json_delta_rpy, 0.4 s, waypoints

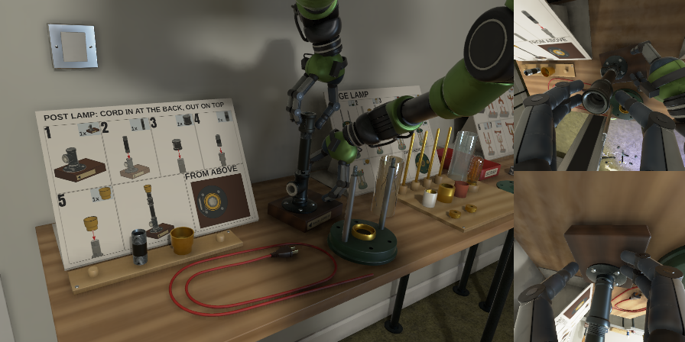R 611 -242 61, 11 41 -91, -94 -25 -23, 60, tips 0 -39 145, 12 38 146, -12 38 147. L 593 -181 246, 2 28 -96, -8 -96 -28, 45, tips 0 32 145, 12 -30 147, -12 -30 147. Base. Camera -97 335 451, 81 -46 -36, -48 -88 5

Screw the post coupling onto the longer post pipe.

{"right": {"position": {"x": -3.8, "y": 1.1, "z": -8.2}, "rotation": {"roll": 0.4, "pitch": -0.7, "yaw": 0.3}, "grip": 0.54, "thumb": {"thumb_x": 0.0, "thumb_y": 0.1, "thumb_z": 0.2}, "index": {"index_x": 0.0, "index_y": 15.3, "index_z": 2.0}, "middle": {"middle_x": 0.0, "middle_y": 0.4, "middle_z": 0.2}}, "left": {"position": {"x": 0.7, "y": -0.3, "z": -1.1}, "rotation": {"roll": 0.0, "pitch": 0.0, "yaw": -0.2}, "grip": 0.28, "thumb": {"thumb_x": 0.0, "thumb_y": -5.0, "thumb_z": 0.0}, "index": {"index_x": 0.0, "index_y": 5.0, "index_z": 0.0}, "middle": {"middle_x": 0.0, "middle_y": 6.0, "middle_z": 0.0}}}
